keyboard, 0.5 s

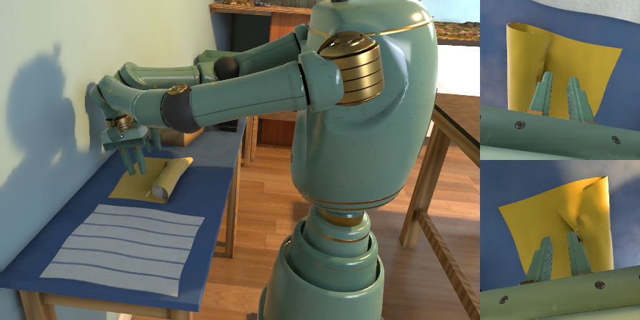R -229 490 1041, 27 96 -2, 96 -27 -12, 21. L -244 492 900, 26 96 -4, -96 27 12, 21. Base. Camera 555, 3 44 90, 100 -6 0

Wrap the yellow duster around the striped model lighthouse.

R> a42 f14 w5 i2 j14 z3 L> a42 f15 w5 i2 j13 z3
